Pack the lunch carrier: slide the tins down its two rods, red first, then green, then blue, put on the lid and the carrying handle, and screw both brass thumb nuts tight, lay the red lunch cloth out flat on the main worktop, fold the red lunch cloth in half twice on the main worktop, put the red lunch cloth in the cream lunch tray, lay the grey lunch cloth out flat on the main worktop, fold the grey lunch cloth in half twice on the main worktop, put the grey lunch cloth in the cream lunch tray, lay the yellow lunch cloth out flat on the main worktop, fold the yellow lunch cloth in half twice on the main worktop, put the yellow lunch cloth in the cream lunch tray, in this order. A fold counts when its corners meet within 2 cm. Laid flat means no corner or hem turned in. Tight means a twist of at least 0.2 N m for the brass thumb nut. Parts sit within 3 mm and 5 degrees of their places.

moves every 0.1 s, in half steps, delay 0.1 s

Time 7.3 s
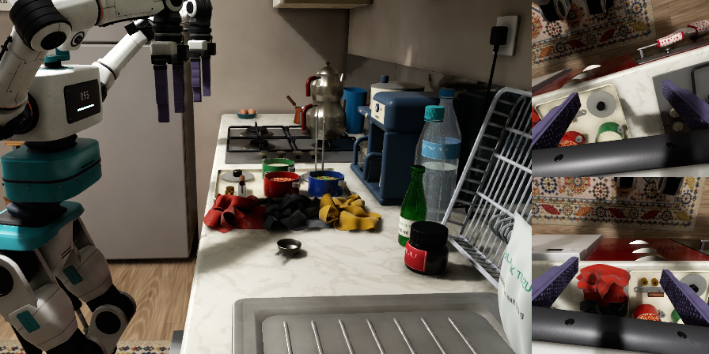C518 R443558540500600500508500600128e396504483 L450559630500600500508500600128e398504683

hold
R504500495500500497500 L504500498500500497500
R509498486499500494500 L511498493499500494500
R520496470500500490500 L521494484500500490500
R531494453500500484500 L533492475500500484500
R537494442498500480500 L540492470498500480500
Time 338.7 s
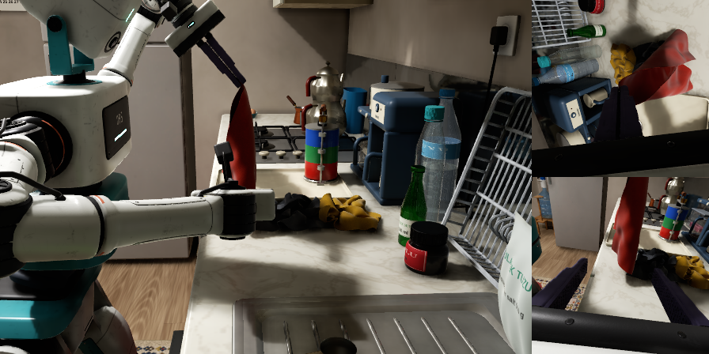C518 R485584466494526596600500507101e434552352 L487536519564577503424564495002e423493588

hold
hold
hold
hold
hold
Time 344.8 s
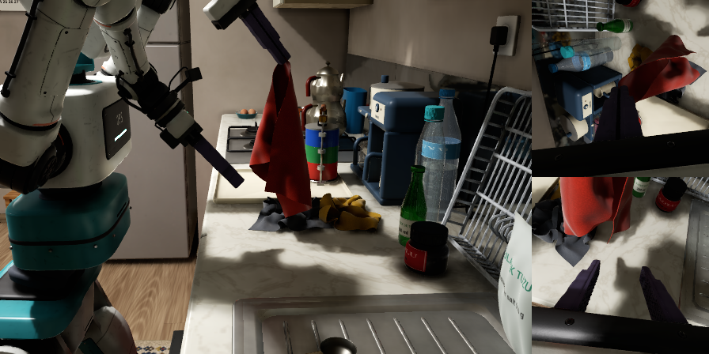C518 R486579481567574510522493403063e444487412 L510522498559577524429564471002e437486547

R510496519505528484500 L520498488500494500500
R509496518504528485500 L520498488500492500500
R509494518504528485497 L520498488500492500500
R509494518504526485500 L519498490501494498500
R507496516504524488500e501512560 L516498490500494497500
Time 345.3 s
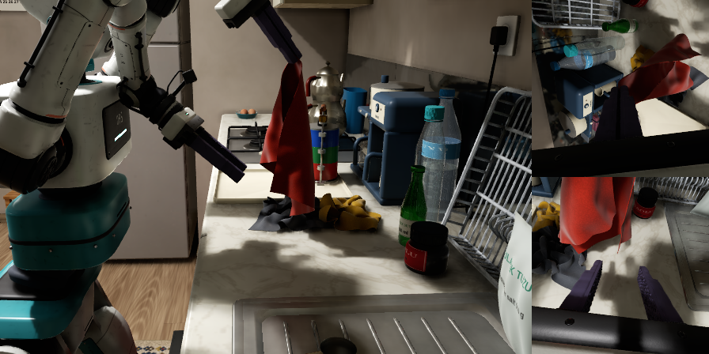C518 R489578486577563494495497400056e444486433 L515521495557577528431564466002e440488538

R506498512505518491500e513516539 L512498492498494499500
R505500507502510494500e515514523 L509500495
R503500503500504497500e508508512 L505500497
Re502504504
hold
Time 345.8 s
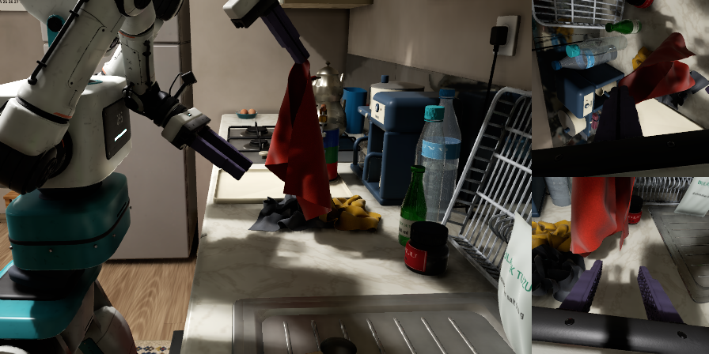C518 R490577489580558484480500402056e446489443 L519521493557577530432564464002e442489534

hold
hold
hold
hold
hold
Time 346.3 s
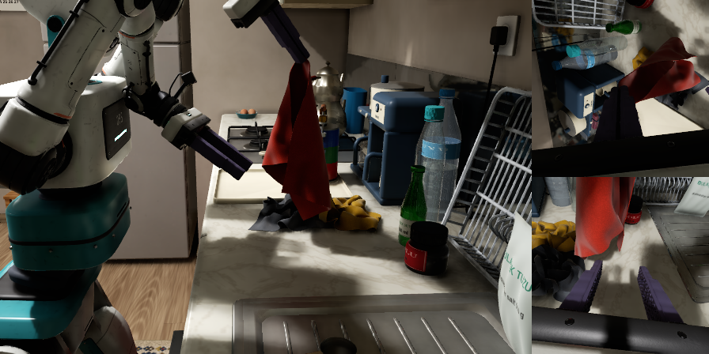C518 R490577489580558484480500402056e446490443 L518521493557577530433564464002e442490534

hold
hold
hold
hold
hold
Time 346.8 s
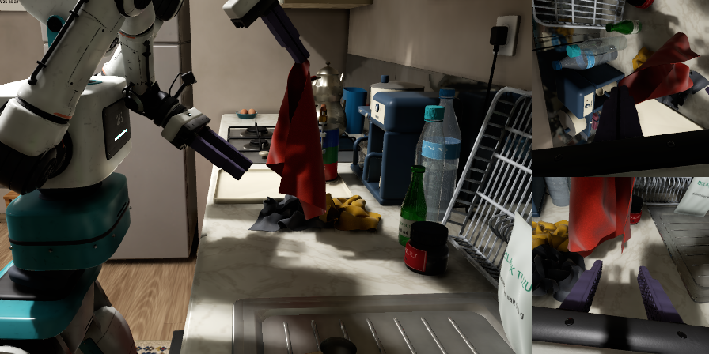C518 R490577489580558484480500402056e446490443 L518521493557577530433564464002e442490534

hold
hold
hold
hold
hold
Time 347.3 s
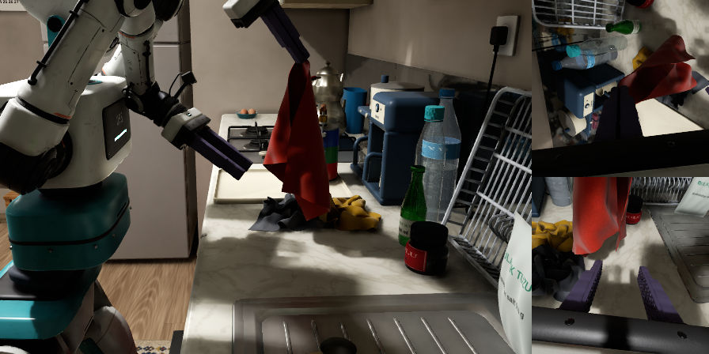C518 R490577489580558484480500402056e446490443 L518521493557577530433564464002e442490534

hold
hold
hold
hold
hold
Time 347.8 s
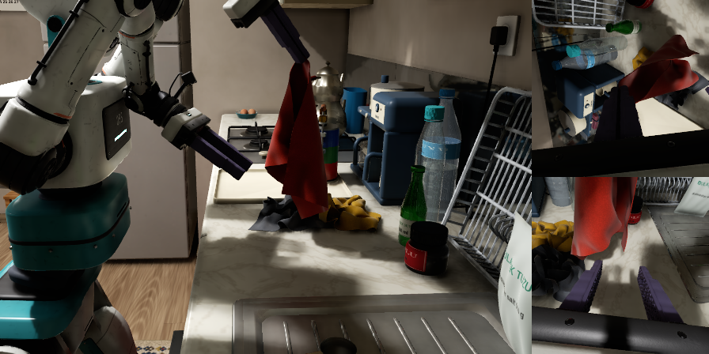C518 R490577489580558484480500402056e446490443 L518521493557577530433564464002e442490534

hold
hold
hold
hold
hold
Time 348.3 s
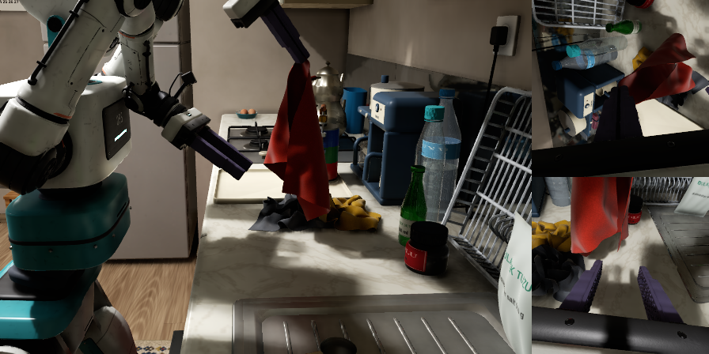C518 R490577489580558484480500402056e446490443 L518521493557577530433564464002e442490534

hold
hold
hold
hold
hold
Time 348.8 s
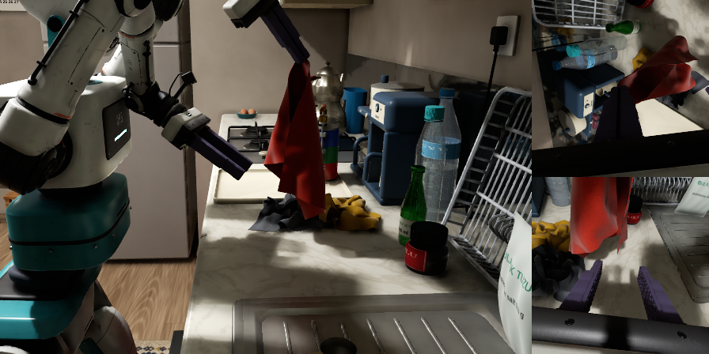C518 R490577489580558484480500402056e446490443 L518521493557577530433564464002e442490534

hold
hold
hold
hold
hold
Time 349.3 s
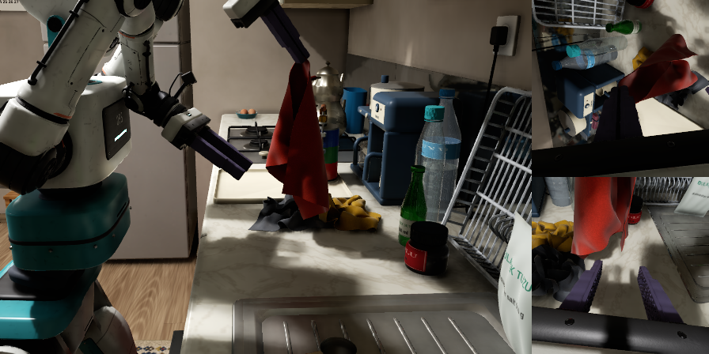C518 R490577489580558484480500402056e446490443 L518521493557577530433564464002e442490534

hold
hold
hold
hold
hold
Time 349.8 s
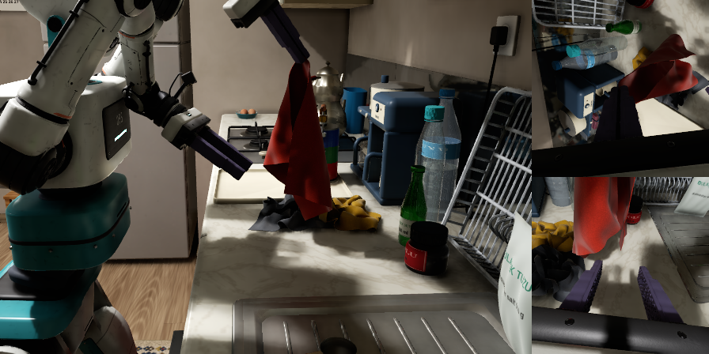C518 R490577489580558484480500402056e446490443 L518521493557577530433564464002e442490534

hold
hold
hold
hold
hold
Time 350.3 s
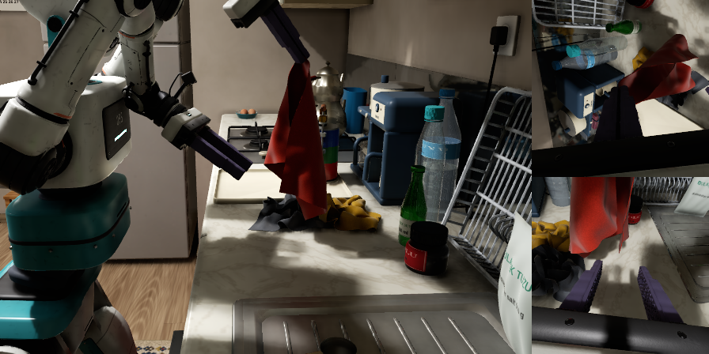C518 R490577489580558484480500402056e446490443 L518521493557577530433564464002e442490534

hold
hold
hold
hold
hold
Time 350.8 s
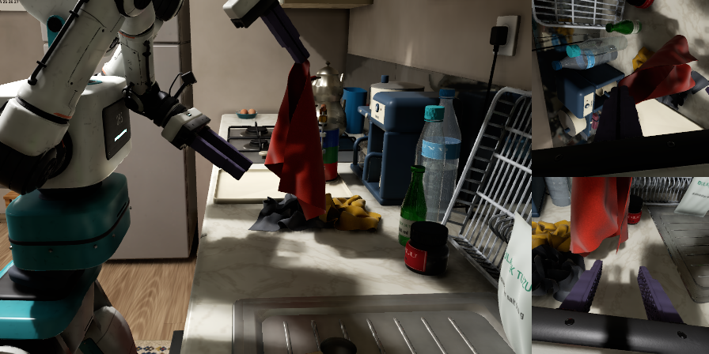C518 R490577489580558484480500402056e446490443 L518521493557577530433564464002e442490534

hold
hold
hold
hold
hold
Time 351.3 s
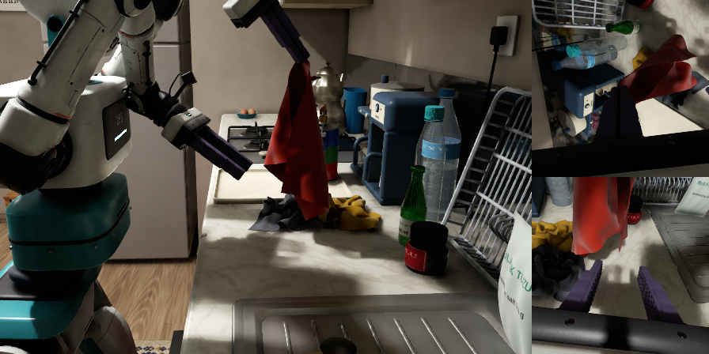C518 R490577489580558484480500402056e446490443 L518521493557577530433564464002e442490534

hold
hold
hold
hold
hold
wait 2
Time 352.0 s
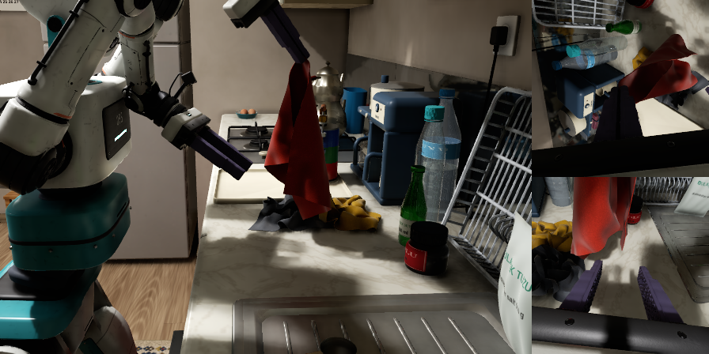C518 R490577489580558484480500402056e446490443 L518521493557577530433564464002e442490534

hold
hold
hold
hold
hold
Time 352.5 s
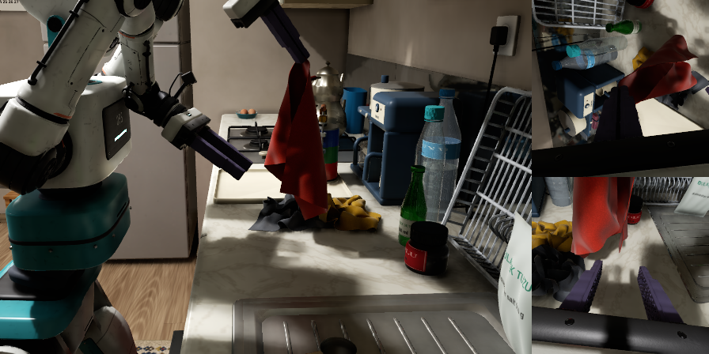C518 R490577489580558484480500402056e446490443 L518521493557577530433564464002e442490534

hold
hold
hold
hold
hold
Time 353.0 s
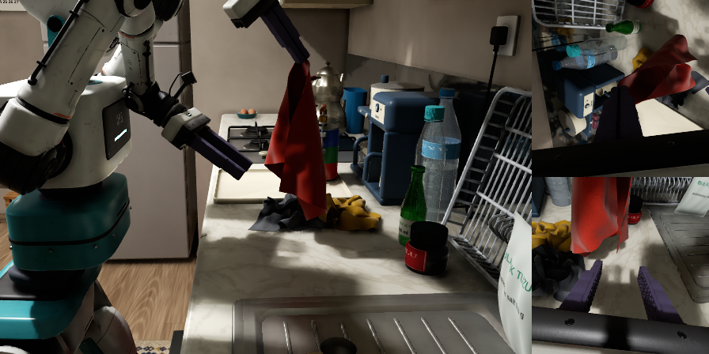C518 R490577489580558484480500402056e446490443 L518521493557577530433564464002e442490534

hold
R506502499500500497497
R514504499499500494491
R527510499499500489500
R537514499497500485486e519522528
R544516500497500482500e533532526
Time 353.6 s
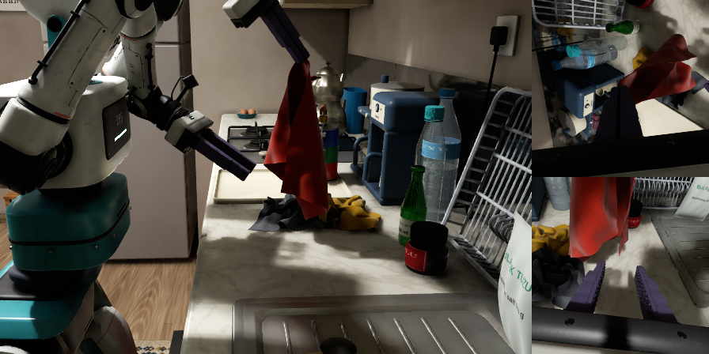C518 R493579488583554483480500402047e446490446 L518521493557577530433564464002e442490534

R545518498497500482500e538538523
R545518495497500487500e542538508
R543518494499500494495e546536491
R540518492e548536479
R538518492e543534478
